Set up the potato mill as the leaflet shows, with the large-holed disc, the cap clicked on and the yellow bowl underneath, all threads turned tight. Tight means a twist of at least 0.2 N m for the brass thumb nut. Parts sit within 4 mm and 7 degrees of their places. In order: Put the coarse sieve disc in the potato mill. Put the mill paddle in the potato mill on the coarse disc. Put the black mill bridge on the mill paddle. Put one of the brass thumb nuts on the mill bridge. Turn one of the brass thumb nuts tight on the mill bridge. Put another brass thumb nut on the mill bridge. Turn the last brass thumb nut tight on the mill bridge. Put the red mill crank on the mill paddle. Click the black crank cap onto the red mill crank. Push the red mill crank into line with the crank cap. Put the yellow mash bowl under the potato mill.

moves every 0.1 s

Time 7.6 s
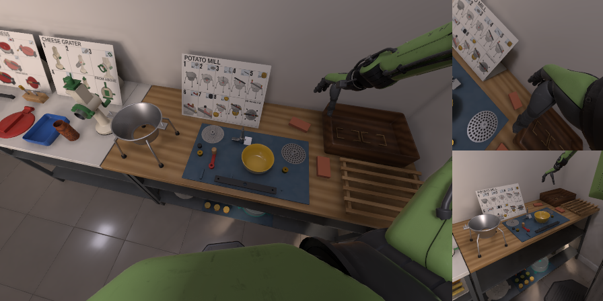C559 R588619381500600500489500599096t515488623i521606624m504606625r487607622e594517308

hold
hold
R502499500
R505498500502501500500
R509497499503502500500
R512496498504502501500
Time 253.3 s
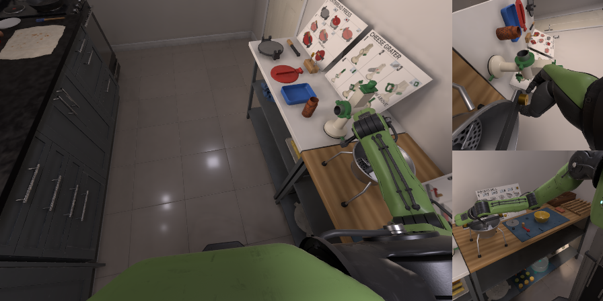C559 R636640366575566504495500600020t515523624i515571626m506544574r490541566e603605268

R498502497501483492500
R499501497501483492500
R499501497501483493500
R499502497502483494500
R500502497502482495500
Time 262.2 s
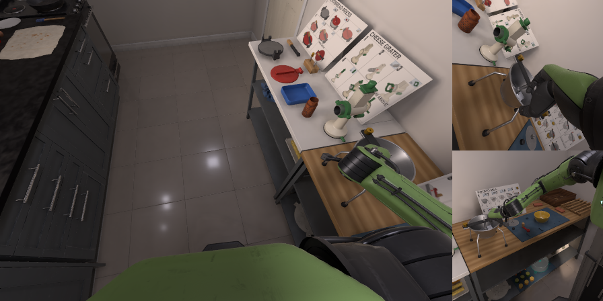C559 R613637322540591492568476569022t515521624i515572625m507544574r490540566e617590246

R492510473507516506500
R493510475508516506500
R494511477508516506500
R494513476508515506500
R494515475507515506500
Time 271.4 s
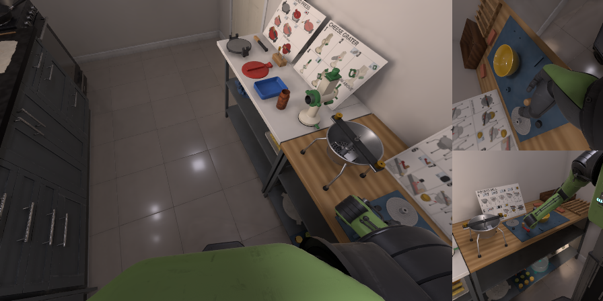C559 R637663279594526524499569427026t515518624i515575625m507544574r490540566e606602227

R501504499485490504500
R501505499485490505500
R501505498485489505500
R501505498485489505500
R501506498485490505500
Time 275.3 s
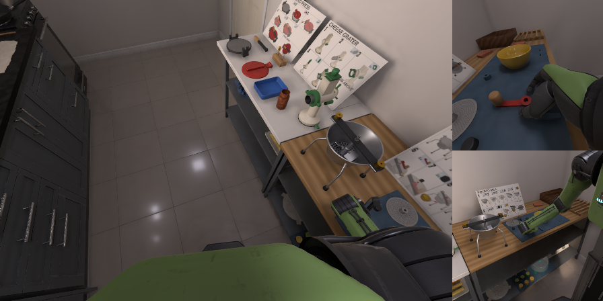C559 R637686276566574511516500401026t515518624i515575625m507544574r490540566e594616236

R499504500500502500500
hold
hold
hold
Rt500506500i500496500
Rt499506500
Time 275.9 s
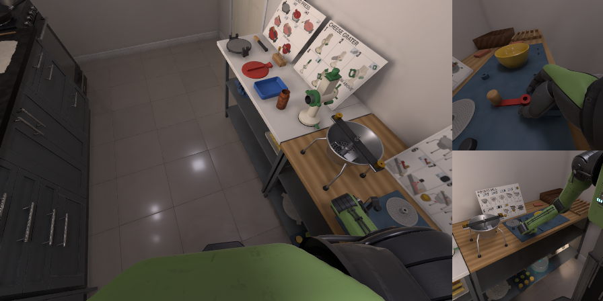C559 R637687276566574509513500401023t516521625i515573625m507544574r490540566e594616237

Ri500496500
Rt499505500i500496500
Ri500496500
Rt499505500i500496500
Rt499505500i500496500
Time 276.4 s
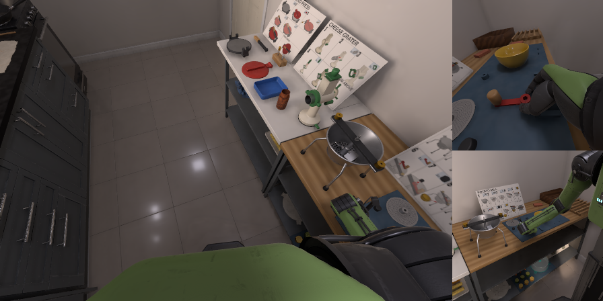C559 R637687276566574509513500401014t516526625i515568625m507544574r490540566e594616237

Rt499505500i500496500
Rt499505500i500496500
Rt499502499i500499500
Rt499508497i500493498m500500499r500500499
Rt500514495i502487496m500500497r500500497
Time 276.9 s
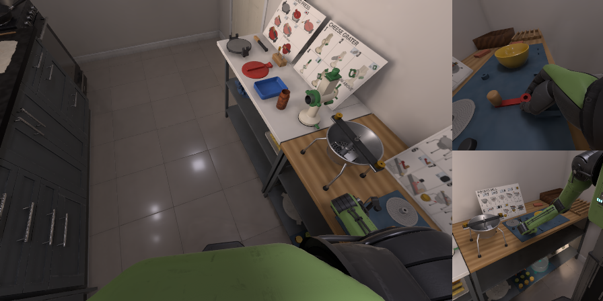C559 R637687276566574509513500401009t516531624i515565625m507544573r490540566e594616237

Rt500512497i501488497
Rt500506499i501493498m500500497r500500497
Rm500500497r500500497
Rm500500497
Rm500500497r500500497
Rm500500497r500501497
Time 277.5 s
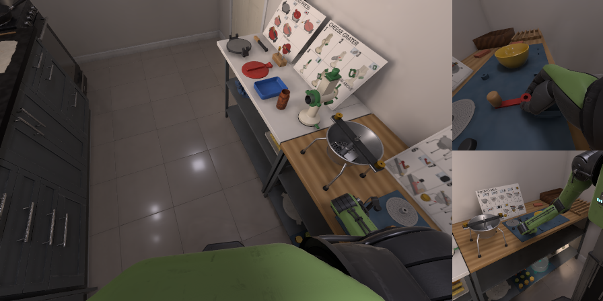C559 R637687276566574509513500401009t516531624i515565625m507544568r490540561e594616237

Rt501506498m500500497
Rr500498501
Rr500499502
Rr500499502
Rr500499502
hold
Rr500498501
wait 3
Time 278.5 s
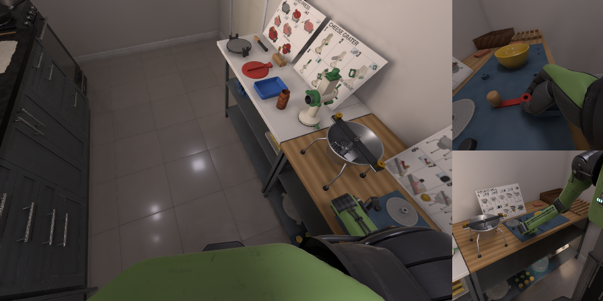C559 R637687276566574509513500401009t516531624i515565625m507544565r490537562e594616237

hold
R500496500500498500500
R500492500500496500500
R500490499500494500500
R500489499500494500500
R501490499500494500500
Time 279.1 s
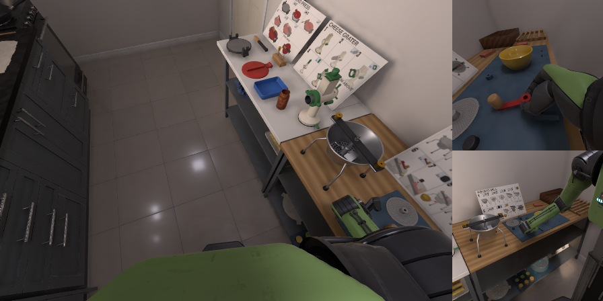C559 R637685276565574513519500402009t516531624i515565625m507544565r490537562e596614233

R500490499501494500500
R499490500502492500500
R497488501503490501500
R493484502504488501500
R488479505505486502500
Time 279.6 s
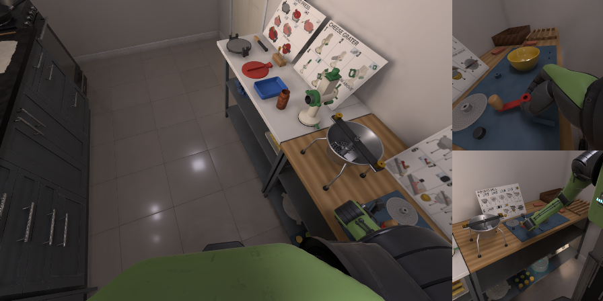C559 R636679276562574525533503406009t516531624i515565625m507544565r490537562e601607226

R482473509505485502500
R476468513505484503500
R472465516505485503500
R470464517504487503500
R469464518504489502500
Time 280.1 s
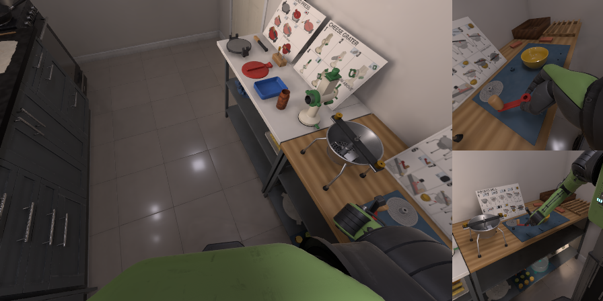C559 R622662284548574548558514420009t516531624i515565625m507544565r490537562e610595223

R470466518504489503500
R473471516503489503500
R478475513503490502500
R482479511503491502500
R486484509503493502500
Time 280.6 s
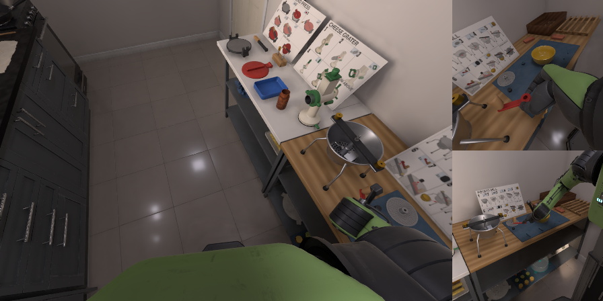C559 R609647292535573560571521433009t516531624i515565625m507544565r490537562e614590226

R492492505502496501500
hold
hold
hold
B500500495
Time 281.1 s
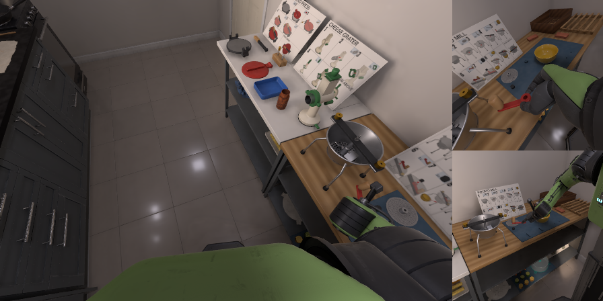C559 R606645293532572562573523436009t516531624i515565625m507544565r490537562e615589226

B500500483
B500500466
R500499498 B500500450
B500500438
B500500431
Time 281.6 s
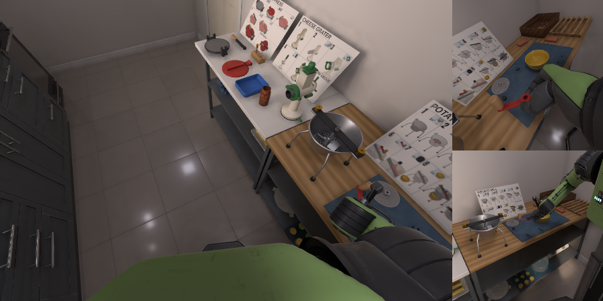C559 R606645293532572562573523436009t516531624i515565625m507544565r490537562e615588226

R500500499 B500500431
B500500437
B500500448
R499500501 B500500463
R499500502 B500500481
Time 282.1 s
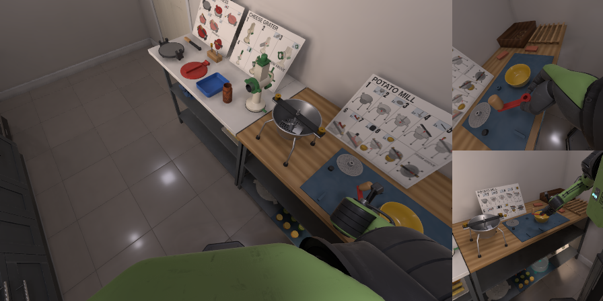C559 R606645293532572562573523436009t516531624i515565625m507544565r490537562e615588227

hold
hold
hold
hold
hold
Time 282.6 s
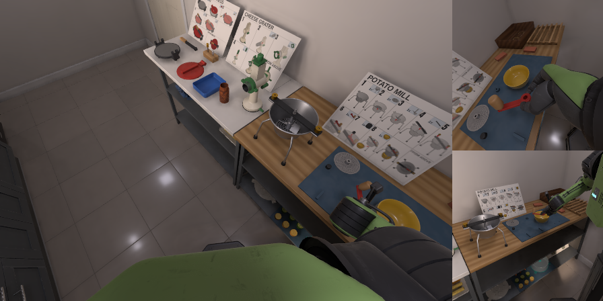C559 R606645293532572562573523436009t516531624i515565625m507544565r490537562e615588226

R500499501502502500500
R500497502504503500500
R500496504506505501500
R501494506508506501500
R501493507511508501500
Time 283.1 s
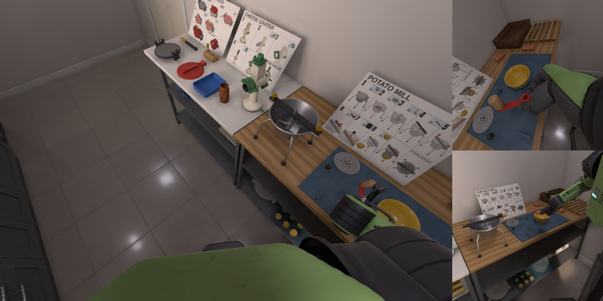C559 R607643295535567565568529433009t516531624i515565625m507544565r490537562e615589227

R502491508513510501500
R501491509514511502500
R501491509515512502500
R501491509515512503500
R501492509515512503500
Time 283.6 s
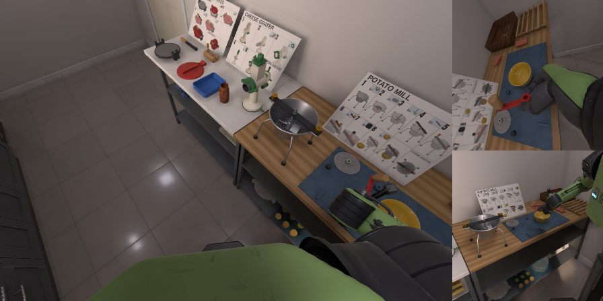C559 R608639299545553572555547431009t516531624i515565625m507544565r490537562e615590230

R501492509515512503500
R501493509515512503500
R501493508515511503500
R501494508515511504500
R500494508515511504500
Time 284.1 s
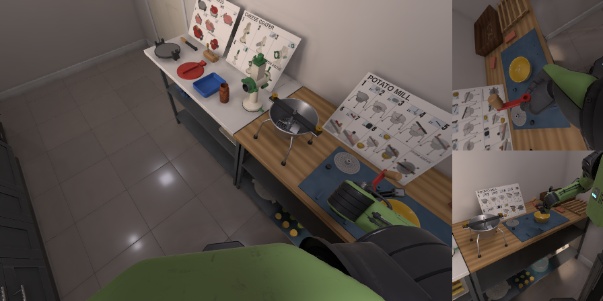C559 R609634304559535573535570437009t516531624i515565625m507544565r490537562e614593232

R500494508515512504500
R500494507514512504500
R500495507514512505500
R499496507514511505500
R500496507514511505500
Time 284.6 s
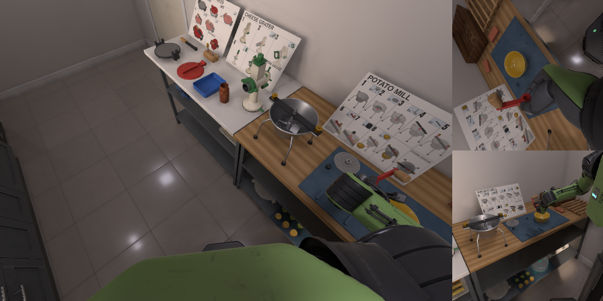C559 R610631308572523566517586452009t516531624i515565625m507544565r490537562e613596235

R500496506514512505500
R500497506515512505500
R499497507515511506500
R499496507514511506500
R498496507514511506500
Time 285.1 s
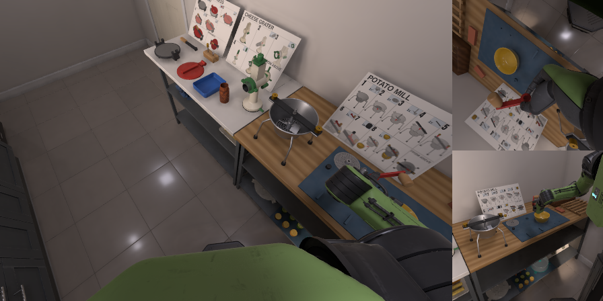C559 R610629311583515554500597475009t516531624i515565625m507544565r490537562e611598238

R498496508514511506500
R498496509514511506500
R498496509514511506500
R498496509514511506500
R498497508514512507500
